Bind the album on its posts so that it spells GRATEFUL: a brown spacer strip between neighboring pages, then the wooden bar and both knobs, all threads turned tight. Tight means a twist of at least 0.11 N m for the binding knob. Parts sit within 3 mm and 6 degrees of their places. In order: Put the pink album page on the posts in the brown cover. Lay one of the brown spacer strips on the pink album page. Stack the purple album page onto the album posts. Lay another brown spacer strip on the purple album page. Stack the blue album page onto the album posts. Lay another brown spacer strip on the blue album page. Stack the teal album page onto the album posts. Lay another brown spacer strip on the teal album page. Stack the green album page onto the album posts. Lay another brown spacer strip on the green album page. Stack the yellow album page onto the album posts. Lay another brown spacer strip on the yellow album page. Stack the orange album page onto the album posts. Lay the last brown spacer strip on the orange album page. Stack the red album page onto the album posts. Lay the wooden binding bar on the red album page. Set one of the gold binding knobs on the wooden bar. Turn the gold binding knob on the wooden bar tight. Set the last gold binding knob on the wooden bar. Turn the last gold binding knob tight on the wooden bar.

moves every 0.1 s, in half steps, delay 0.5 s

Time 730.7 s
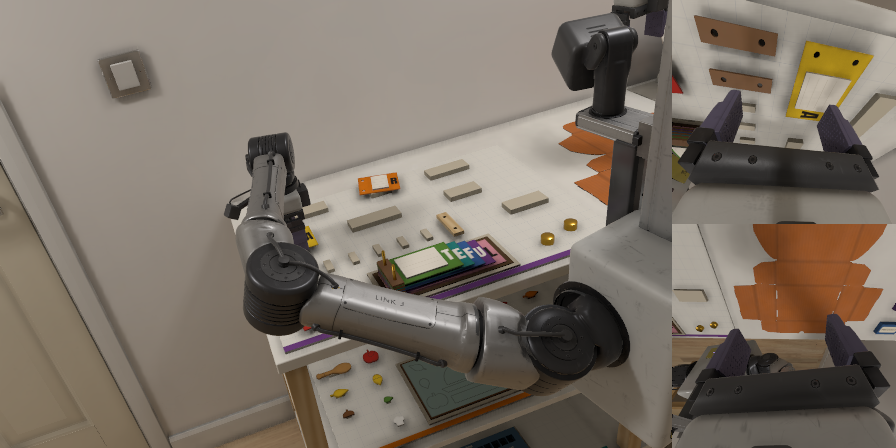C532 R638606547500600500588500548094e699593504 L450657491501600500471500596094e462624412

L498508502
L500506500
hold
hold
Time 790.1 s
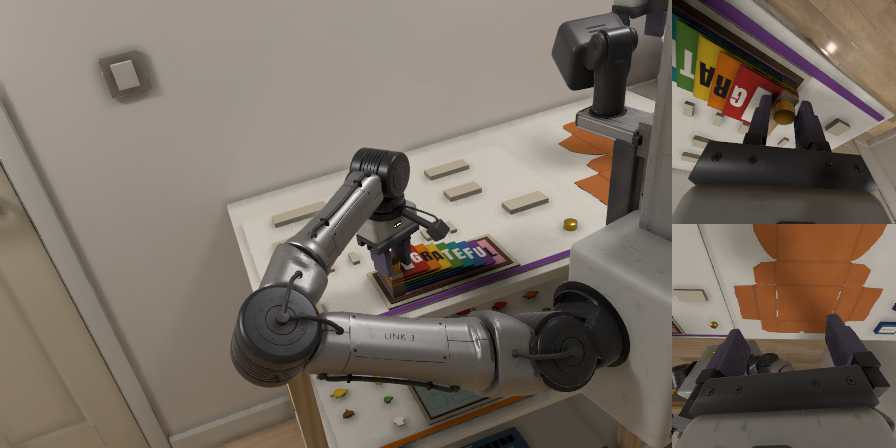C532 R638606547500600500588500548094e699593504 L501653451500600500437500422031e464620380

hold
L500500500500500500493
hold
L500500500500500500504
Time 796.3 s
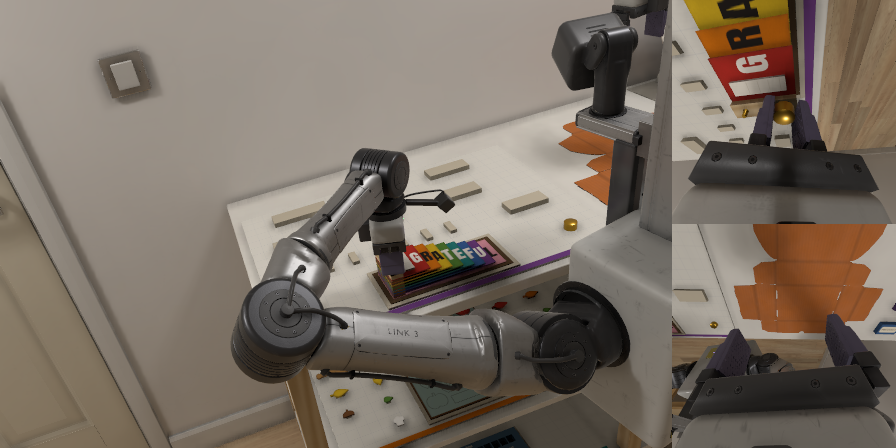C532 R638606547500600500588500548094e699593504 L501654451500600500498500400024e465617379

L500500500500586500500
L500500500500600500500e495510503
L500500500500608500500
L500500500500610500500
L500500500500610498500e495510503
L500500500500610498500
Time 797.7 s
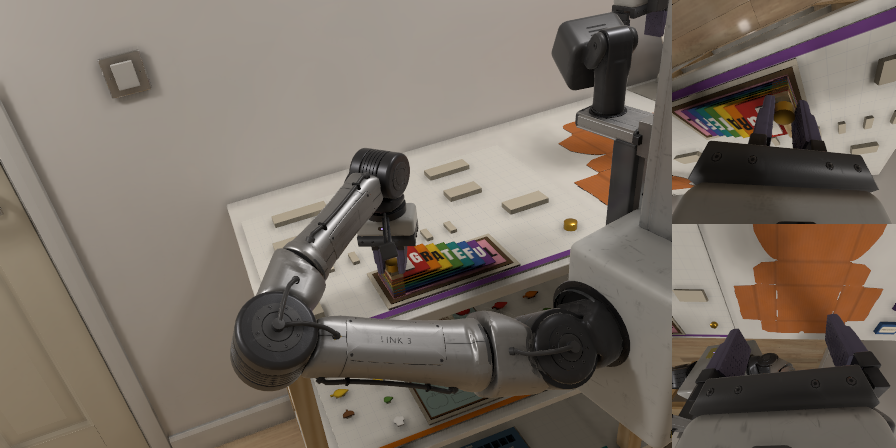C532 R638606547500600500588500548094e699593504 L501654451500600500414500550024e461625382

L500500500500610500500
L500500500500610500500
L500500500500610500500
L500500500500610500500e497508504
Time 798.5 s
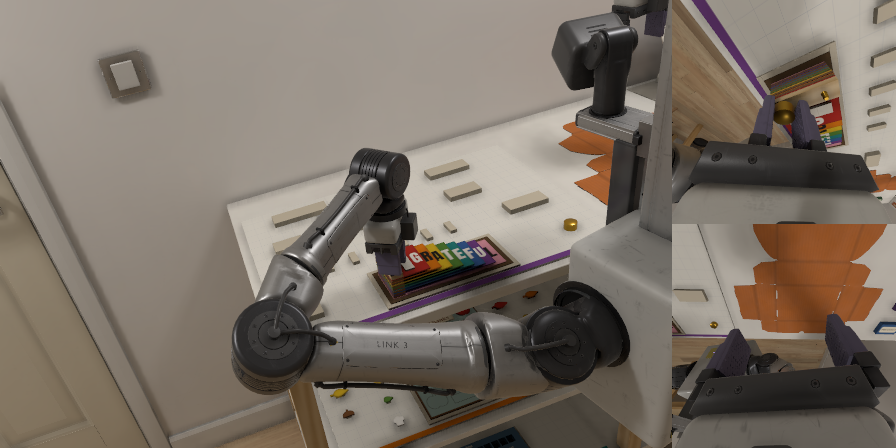C532 R638606547500600500588500548094e699593504 L501654451500600500550500586024e459630384

L500500500500512500500
L500500500500456500500
L500500500500418500500e503488492
L500500500500398500500
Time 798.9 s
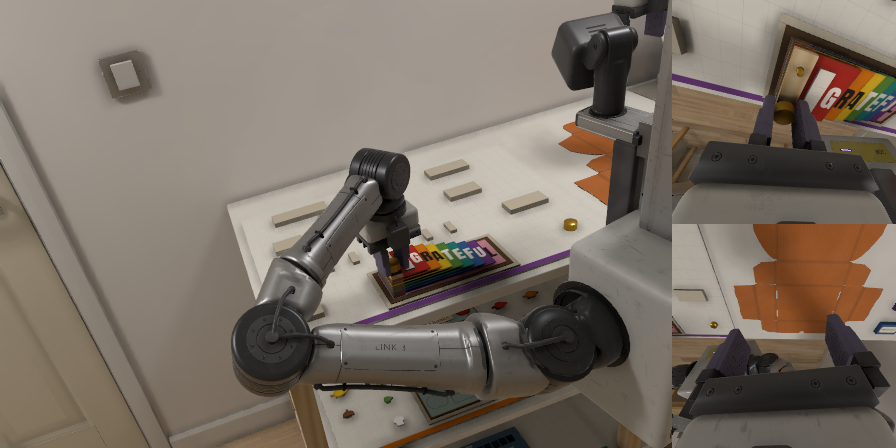C532 R638606547500600500588500548094e699593504 L501654451500600500599500516027e459631385

L500500500500392500500
L500500500500390500500e503490494
L500500500500390500500
L500500500500390500500
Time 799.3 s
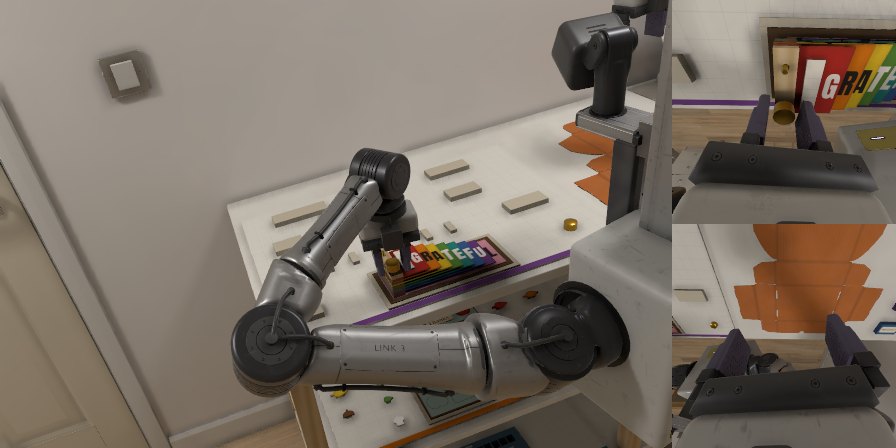C532 R638606547500600500588500548094e699593504 L501654451500600500596500528034e459631385

L500500500500390500500e505488495
L500500500500390500500
L500500500500390500500
L500500500500390500500e505486495
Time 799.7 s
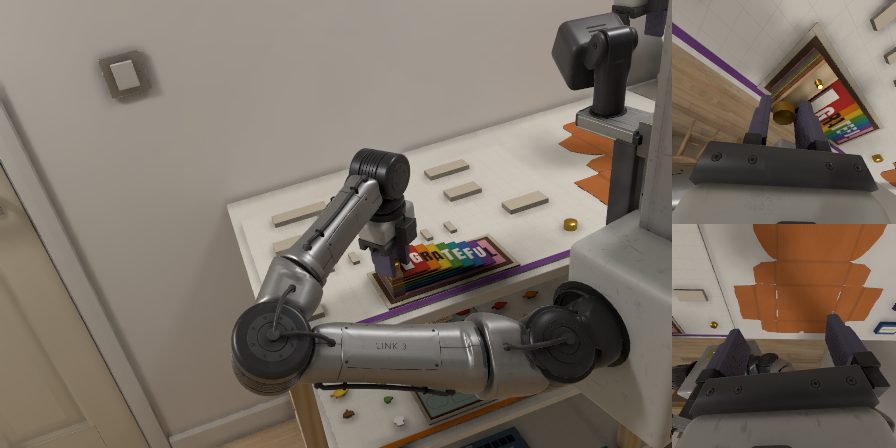C532 R638606547500600500588500548094e699593504 L501654451500600500535500594031e460629384

L500498500500390500500
L500500500500392500500
L500500500500390500500e505488495
L500500500500390500500
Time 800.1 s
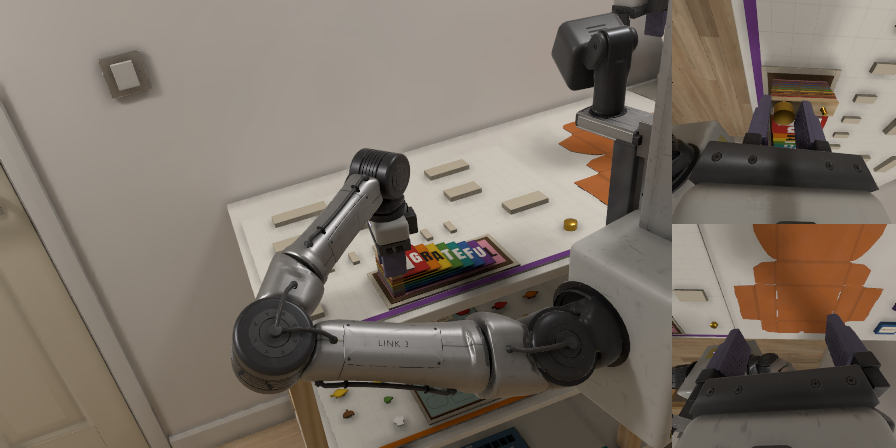C532 R638606547500600500588500548094e699593504 L501654451500600500463500593031e460627383

L500500500500390500500
L500500500500390500500e507486493
L500500500500390500500
L500500500500390500500
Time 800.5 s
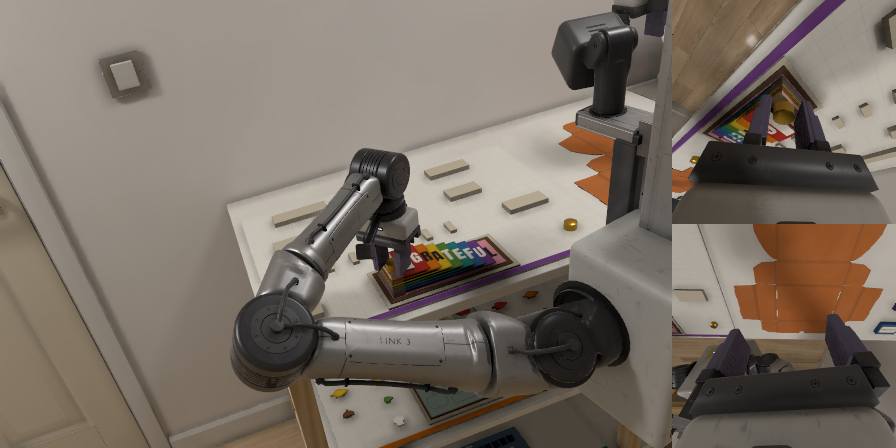C532 R638606547500600500588500548094e699593504 L501654451500600500407500536031e462624381

L500500500500390500500e505486493
L500500500500394500488
L500500500500408500500
L500500500500428500500
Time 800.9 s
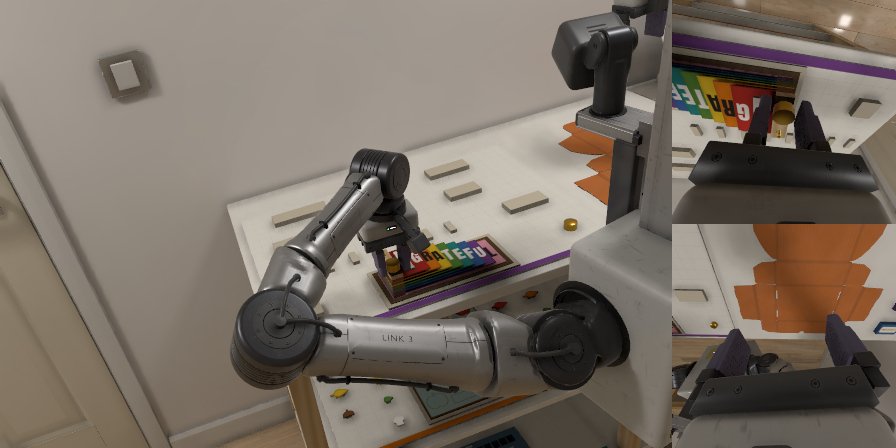C532 R638606547500600500588500548094e699593504 L501654451500600500411500454031e463621380

L500498500500458500500
hold
L500500500
hold
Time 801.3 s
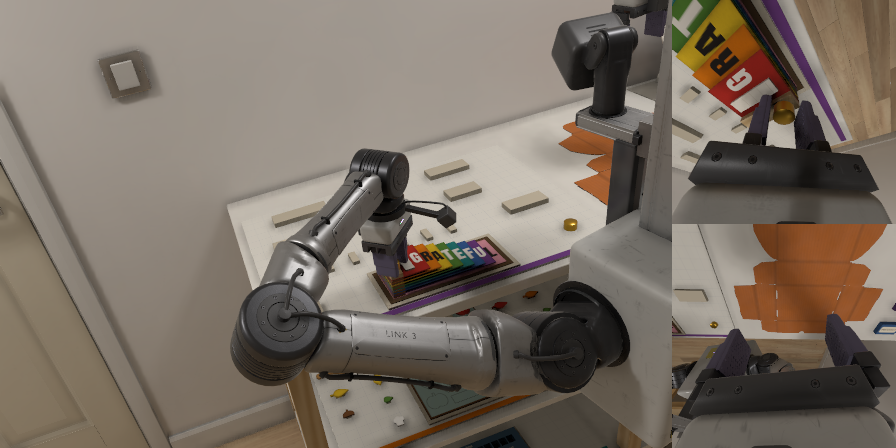C532 R638606547500600500588500548094e699593504 L501654451500600500472500404031e464619379

L500500500500500500493
hold
hold
L500500500500530500504e500498498
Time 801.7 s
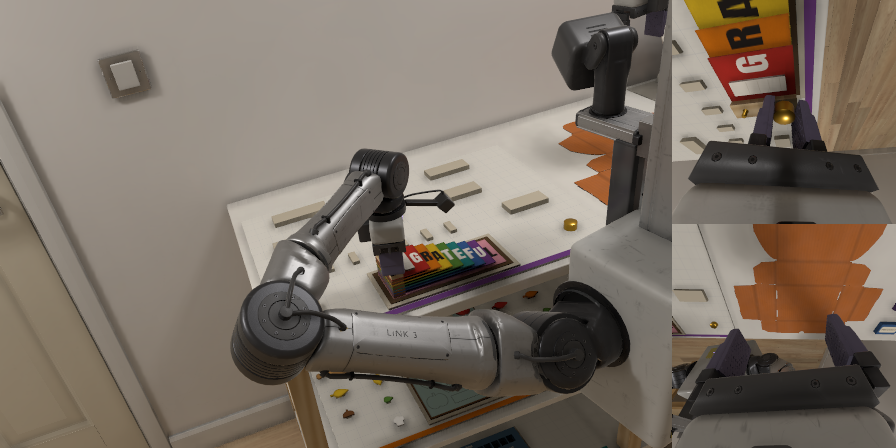C532 R638606547500600500588500548094e699593504 L501654451500600500498500400024e464618379

L500500500500562500500
L500500500500586500500
L500500500500602500500e495510503
L500500500500608500500
L500500500500610500500
L500500500500610500500
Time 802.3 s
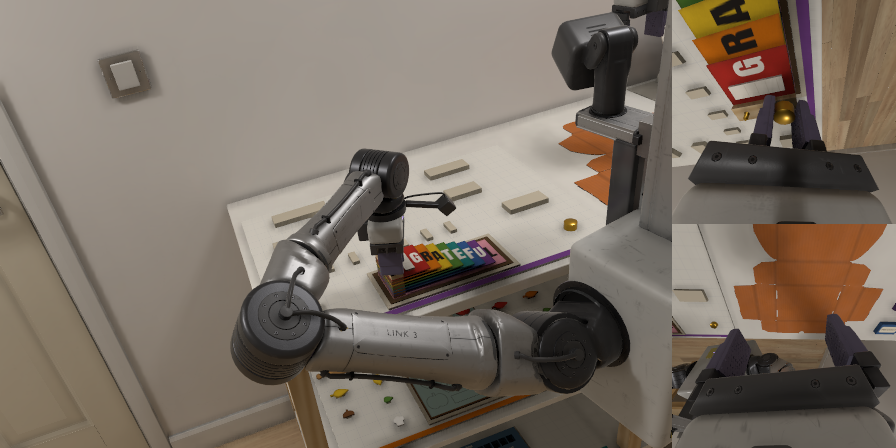C532 R638606547500600500588500548094e699593504 L501654451500600500475500403024e464619379

L500500500500610500500e495510503
L500500500500610500500
L500500500500610500500
L500500500500610500500e495510503
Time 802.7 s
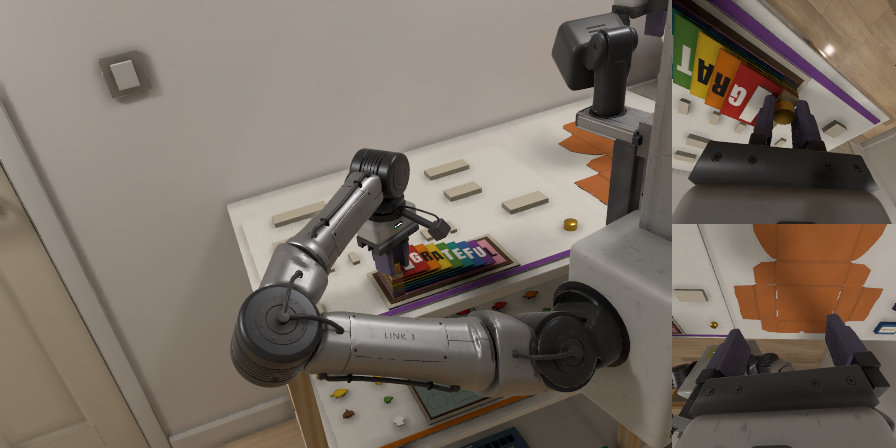C532 R638606547500600500588500548094e699593504 L501654451500600500413500450024e463622381

L500500500500610500500
L500500500500610500500
L500500500500610500500e497508504
L500500500500610500500
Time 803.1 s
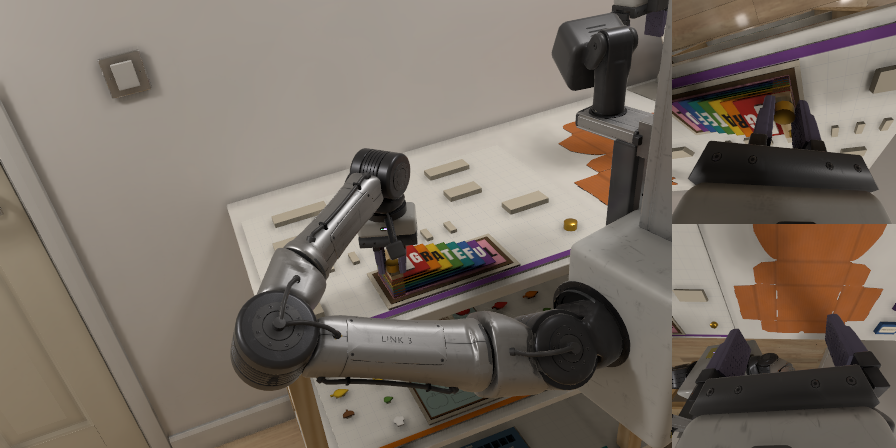C532 R638606547500600500588500548094e699593504 L501654451500600500405500531024e461624382

L500500500500610500500
L500500500500610500500e497508506
L500500500500610500500
L500500500500610500500
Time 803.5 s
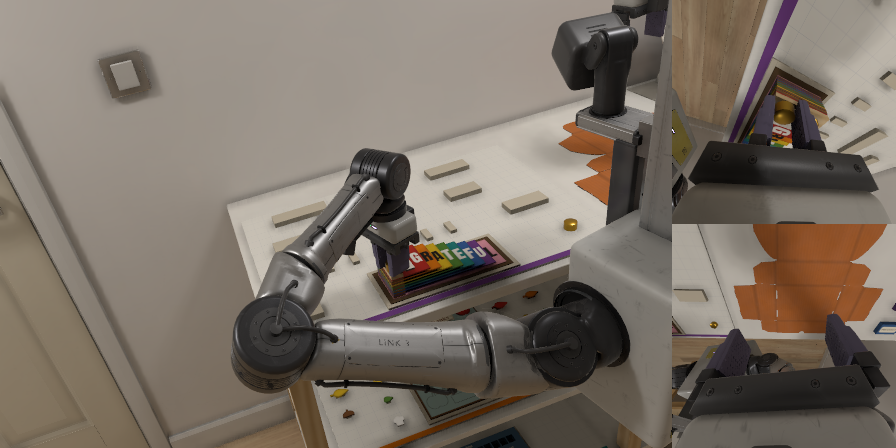C532 R638606547500600500588500548094e699593504 L501654451500600500460500591024e461626383

L500500500500610500500e498508502
L500500500500610500500
L500500500500606500510
L500500500500592500507
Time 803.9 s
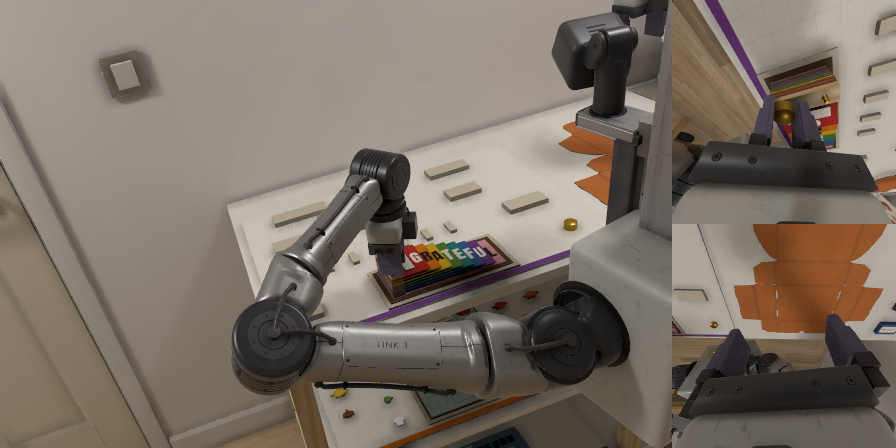C532 R638606547500600500587500548094e699593504 L501654451500600500541500591024e460629384

L500500500500568500500e500502502
L500500500500512500500
L500500500500456500500
L500500500500418500500
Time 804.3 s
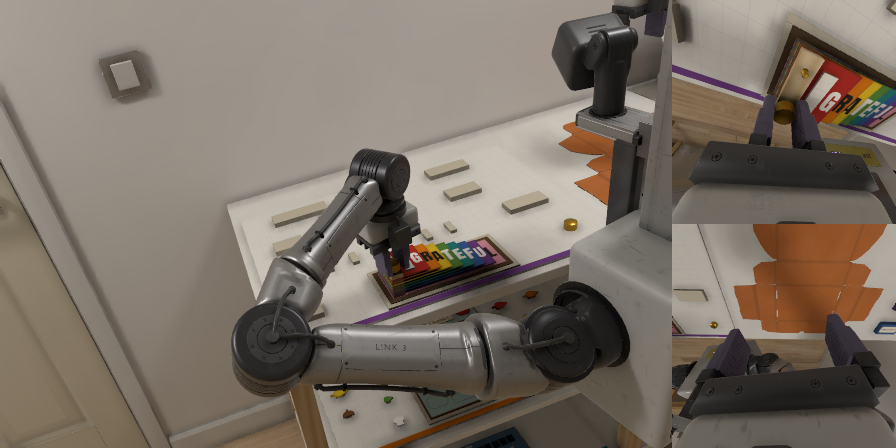C532 R638606547500600500588500548094e699593504 L501654451500600500597500523024e459631385

L500500500500398500500e503488492
L500500500500390500500
L500500500500390500500
L500500500500390500500e505490497
